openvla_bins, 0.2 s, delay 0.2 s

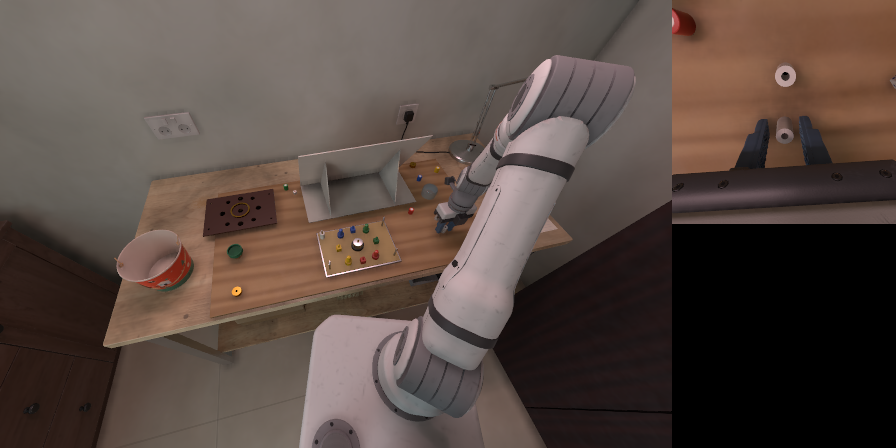R 376 15 848, 0 59 81, 97 -18 13, 32. Base. Head 5 54. Camera 1543, 0 -59 -81

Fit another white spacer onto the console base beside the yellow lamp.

128 128 128 128 128 128 0 128 128 128 128 128
